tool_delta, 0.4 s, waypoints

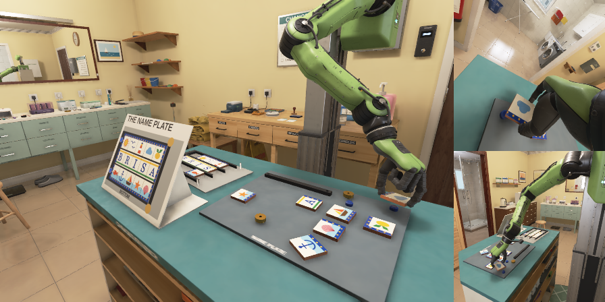R 404 302 515, -14 99 -8, 47 -1 -88, 33, tips 15 14 125, 15 80 125, 7 45 63, -10 42 56. Base. Camera 367, -1 32 95, 100 3 0

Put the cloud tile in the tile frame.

R500500500500500500485t501508499i501492499m500500500r500500500 B500500434
